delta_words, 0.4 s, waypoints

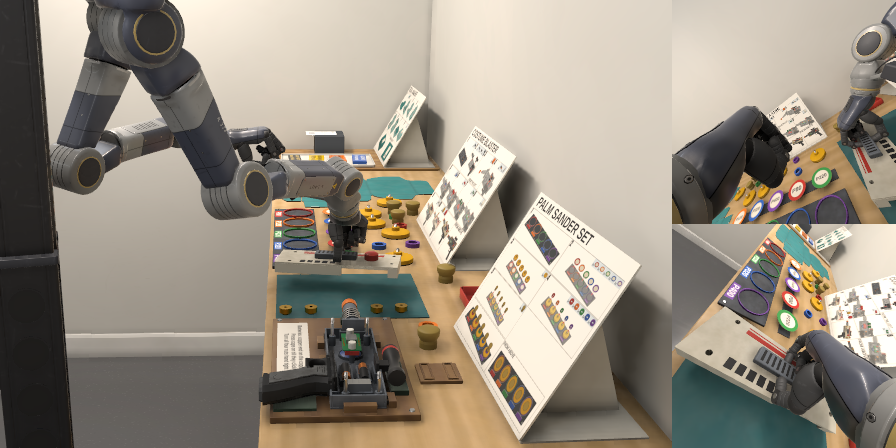R 15 566 1730, 0 100 2, 15 -2 99, 12, tips 17 28 107, 18 64 108, 6 45 63, -10 41 57, -22 42 51. L -122 395 1850, 64 76 3, -76 65 -3, 0, tips 21 -44 80, 17 -48 125, 6 -44 74, -10 -40 66, -22 -39 59. Base. Camera 614, 0 27 96, 100 -1 0

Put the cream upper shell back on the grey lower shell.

R right 3 up 47 near 75 cw 13 close 12t501511495i502488494m500500500r500501499l500500500 L left 1t500500501i500500500m500500500r500500500l500500500 B500500500
